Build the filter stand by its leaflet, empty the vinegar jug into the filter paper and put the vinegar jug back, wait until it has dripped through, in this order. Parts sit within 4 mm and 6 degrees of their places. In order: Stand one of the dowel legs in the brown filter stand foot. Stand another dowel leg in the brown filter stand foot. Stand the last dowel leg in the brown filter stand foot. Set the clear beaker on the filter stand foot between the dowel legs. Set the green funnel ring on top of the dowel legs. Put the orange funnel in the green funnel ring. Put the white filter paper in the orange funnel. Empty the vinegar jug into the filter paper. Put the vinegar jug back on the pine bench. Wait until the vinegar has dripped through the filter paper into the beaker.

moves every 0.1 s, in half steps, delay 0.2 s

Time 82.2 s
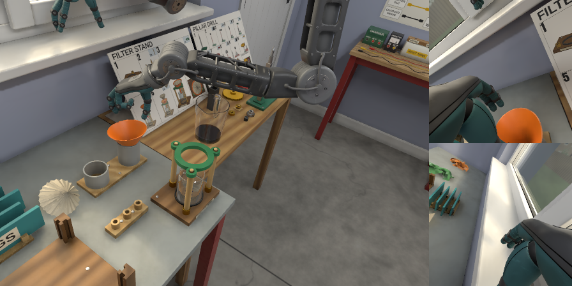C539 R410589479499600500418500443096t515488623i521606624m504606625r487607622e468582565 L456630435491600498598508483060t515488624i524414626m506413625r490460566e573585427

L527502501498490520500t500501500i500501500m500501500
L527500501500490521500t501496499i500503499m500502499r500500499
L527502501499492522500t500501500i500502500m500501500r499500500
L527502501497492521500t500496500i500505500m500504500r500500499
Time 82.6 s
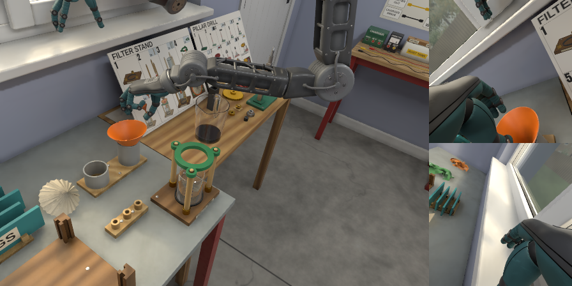C539 R410589479500600500418500443096t515488623i521606624m504606625r487607622e468582565 L461630435476597496597524489037t515478624i524426626m506426625r490460566e585583432

L527502501497492521500t500494499i500505499m500504499r500500497
L524504502497492521500t500499500i500501500m500500501r500500501
L523518499498492520500t500497500i500502500m500502500r500500501
L521530500499492518500t500502501i500500501m500502501r500500502
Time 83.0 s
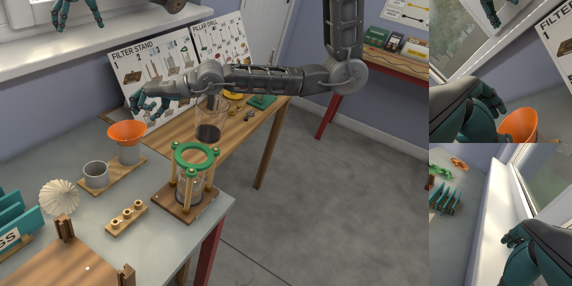C539 R410589479500600500418500443096t515488623i521606624m504606625r487607622e468582565 L466630436461592494592539494031t515475624i524430625m506428625r490460564e595580438

L514532499t500498500i500501500m500502500
L506528501500498504500t500502500
L500516500
hold
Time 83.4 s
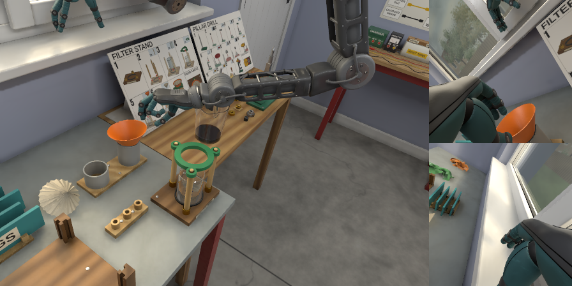C539 R411589479500600500418500443096t515488623i521606624m504606625r487607622e468582565 L470635435451587491587549498029t515474624i524431626m506430625r490460566e600578443

L500500500i500499500
hold
L499502502i500500501
L496510500t500495499i500502499m500502499r500500499
L488520501t500496500i500505500m500505500r501500500
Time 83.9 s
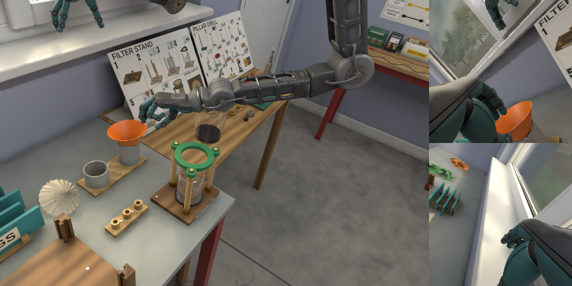C539 R410589479499600500418500443096t515488623i521606624m504606625r487607622e468582565 L470637436450586491587550499030t515476624i524431625m506430625r490460566e600579443

L485528499i500505500r500500501
L483530498501500498500t500498501m500504501r500500501
L483528498t500497500i500503500m500503500
L485522499t500498499r500500499
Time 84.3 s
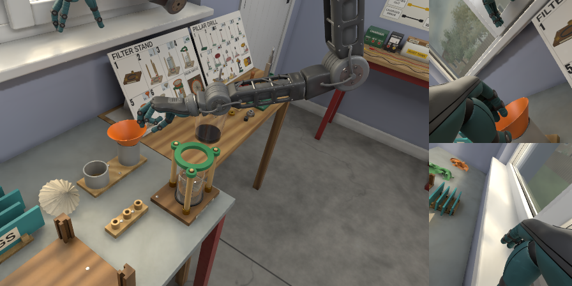C539 R410589479499600500418500443096t515488623i521606624m504606625r487607622e468582565 L468641435450586491587550498022t515472624i524435626m506435625r490460566e597580443

L493514501t501492498i499506499m500505498r500500498
L498506499t500498500i500502500m500502500r500500499
Lt500494499i500503499m500503499r500500499
Lt499500501i501503500m500503501r500500501
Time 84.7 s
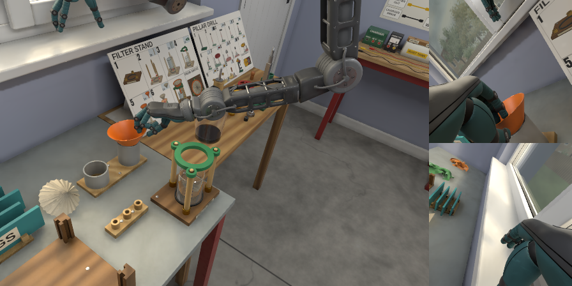C539 R410589479499600500418500443096t515488623i521606624m504606625r487607622e468582565 L465645435451587491587549499012t516466623i523440625m506439624r490460565e593582442

Lt499499501i500504500m500504500
Lt500499501m500504500
Lt500497500i500504500m500505500
Lt500496500i500504500
Lt500496500i500504500m500504500
